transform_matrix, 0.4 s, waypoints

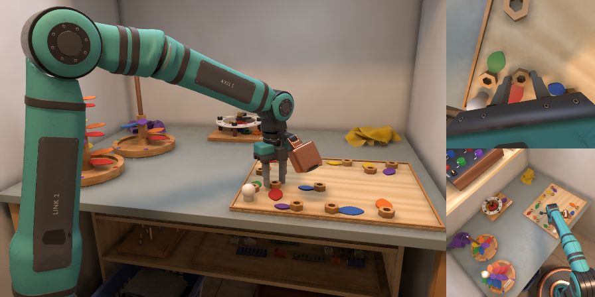R 528 -432 28, 0 0 -100, 60 -80 0, 42. Base. Camera -456 -512 456, 93 22 -31, 21 -98 -4
matrix: 0.798 0.603 -0.001 0.528 0.603 -0.798 -0.005 -0.432 -0.004 0.003 -1.000 0.028; gripper: 0.042
base: 0.000 0.000 0.000

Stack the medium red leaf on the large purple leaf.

matrix: 0.798 0.603 0.007 0.529 0.603 -0.798 -0.002 -0.430 0.005 0.006 -1.000 0.032; gripper: 0.030
base: -0.001 -0.001 0.000
